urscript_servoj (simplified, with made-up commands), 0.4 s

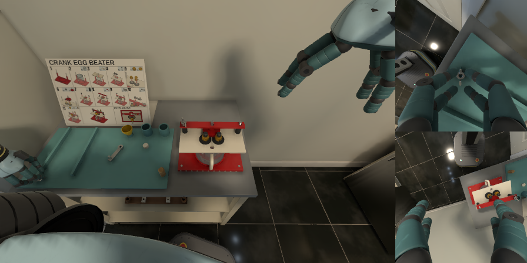R joints 152 29 -120 93 -39 95 142, 403 -118 420, 0 0 -100, 0 100 0, 112, tips 19 -66 131, 19 66 131, -19 66 131, -19 -66 131. L joints 112 130 -115 91 -104 83 16, 163 657 45, 0 -1 -100, 63 77 -1, 12, tips 19 14 131, 19 -14 131, -19 -14 131, -19 14 131. Torso joints 731. Base. Camera 124 25 585, 60 19 -78, 30 -95 0
right: servoj([2.6482, 0.4984, -2.1005, 1.6296, -0.6727, 1.6501, 2.4770])
right: rq_move(0)
right: set_thumb([0.019, -0.066, 0.131])
right: set_index([0.019, 0.066, 0.131])
right: set_middle([-0.019, 0.066, 0.131])
right: set_ring([-0.019, -0.066, 0.131])
left: servoj([1.9598, 2.2633, -2.0028, 1.5863, -1.8109, 1.4562, 0.2746])
left: rq_move(228)
left: set_thumb([0.019, 0.014, 0.131])
left: set_index([0.019, -0.014, 0.131])
left: set_middle([-0.019, -0.014, 0.131])
left: set_ring([-0.019, 0.014, 0.131])
set_torso([0.731])
set_base([0.000, 0.000, 0.0000])

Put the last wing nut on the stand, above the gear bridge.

left: servoj([1.9630, 2.2592, -2.0546, 1.5741, -1.8203, 1.4054, 0.2717])
left: rq_move(229)
left: set_thumb([0.019, 0.015, 0.132])
set_base([0.000, 0.000, 0.0001])
